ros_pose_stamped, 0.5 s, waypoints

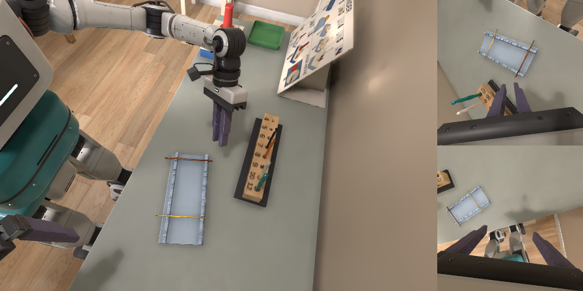R 280 -221 254, 4 9 -99, -52 -85 -10, 128. L 515 167 113, 7 -44 -89, -66 65 -37, 22. Base. Camera 542 -174 678, -4 49 -87, 98 20 7
right_pose: {position: {x: 0.2804, y: -0.2211, z: 0.2542}, orientation: {x: -0.962, y: 0.268, z: -0.007, w: 0.050}}
right_gripper: {position: 0.1280}
left_pose: {position: {x: 0.5149, y: 0.1670, z: 0.1133}, orientation: {x: 0.355, y: -0.906, z: 0.224, w: 0.049}}
left_gripper: {position: 0.0217}
base: {forward: 0.0000, left: 0.0000, turn_left: 0.000}

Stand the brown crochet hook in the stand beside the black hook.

right_pose: {position: {x: 0.2802, y: -0.2208, z: 0.2543}, orientation: {x: -0.962, y: 0.268, z: -0.007, w: 0.050}}
left_pose: {position: {x: 0.4584, y: 0.1376, z: 0.0873}, orientation: {x: 0.156, y: -0.983, z: 0.053, w: -0.076}}
base: {forward: -0.0001, left: 0.0000, turn_left: 0.000}
